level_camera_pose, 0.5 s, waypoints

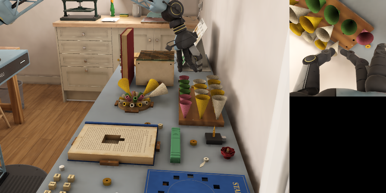R 238 404 1324, 42 89 -19, -29 33 90, 14, tips 0 -20 175, 30 119 162, 0 17 178, -30 125 156. Base. Camera 1379, 0 38 92, 100 0 0
R560601581542589481471533590014t500500500i500500500m500500500r500500500 B500500500

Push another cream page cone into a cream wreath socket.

R577605583558580485495522598014i500505495
